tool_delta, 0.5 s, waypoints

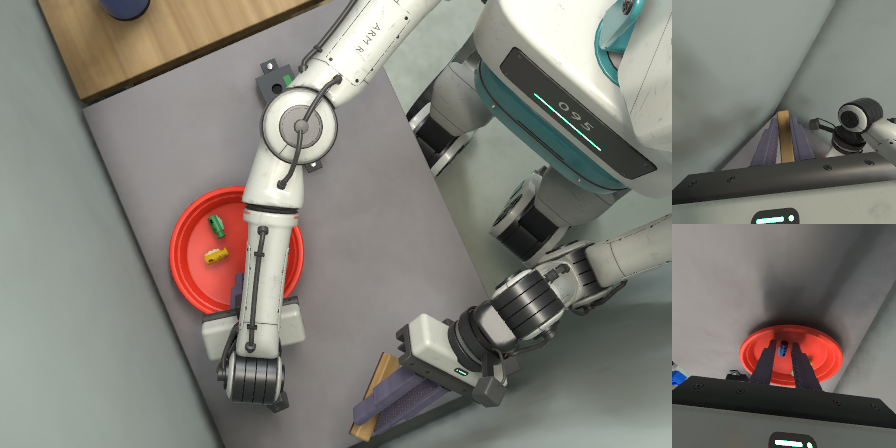R -123 1245 20, -9 88 46, -98 0 -20, 28. L 44 1059 -151, -63 56 -54, -78 -48 41, 21. Base. Camera 1268, 0 100 8, 100 0 0

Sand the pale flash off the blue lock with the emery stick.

R501500500500500500472 L500500500500500500479 B500500500
